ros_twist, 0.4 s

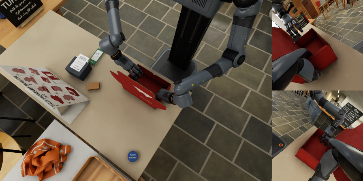R 521 -111 907, -1 0 -100, -5 100 0, 96, tips 17 -36 108, 32 129 106, 6 131 108, -20 130 104. L 519 151 820, 0 0 -100, -4 100 0, 4, tips 16 -39 121, 25 -59 123, 6 -60 124, -14 -61 120. Base. Camera 856 246 1821, -26 -24 -93, -61 79 -4

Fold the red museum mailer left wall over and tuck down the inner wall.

right_twist: {linear: {x: 0.000, y: 0.000, z: 0.000}, angular: {x: 0.00, y: 0.00, z: 0.00}}
right_gripper: {position: 0.096}
right_thumb: {thumb_x: 0.000, thumb_y: 0.000, thumb_z: 0.000}
right_index: {index_x: 0.000, index_y: 0.000, index_z: 0.000}
right_middle: {middle_x: 0.000, middle_y: 0.000, middle_z: 0.000}
right_ring: {ring_x: 0.000, ring_y: 0.000, ring_z: 0.000}
left_twist: {linear: {x: 0.000, y: 0.000, z: 0.000}, angular: {x: 0.00, y: 0.00, z: 0.00}}
left_gripper: {position: 0.000}
left_thumb: {thumb_x: 0.000, thumb_y: 0.000, thumb_z: 0.000}
left_index: {index_x: 0.000, index_y: 0.000, index_z: 0.000}
left_middle: {middle_x: 0.000, middle_y: 0.000, middle_z: 0.000}
left_ring: {ring_x: 0.000, ring_y: 0.000, ring_z: 0.000}
cmd_vel: {linear: {x: 0.258, y: 0.000}, angular: {z: 0.000}}
